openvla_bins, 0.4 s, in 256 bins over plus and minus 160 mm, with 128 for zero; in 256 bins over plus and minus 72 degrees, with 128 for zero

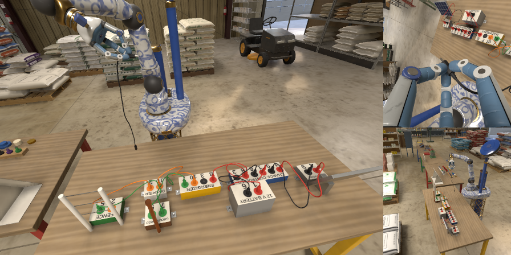R -211 -243 563, 83 49 27, -55 63 55, 7, tips 0 -8 144, 12 5 146, -12 5 145. Base. Camera 714, -6 -80 -60

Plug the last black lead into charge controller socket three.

128 128 128 128 128 128 0 128 127 129 128 128 128 128 128 128 128 128 128
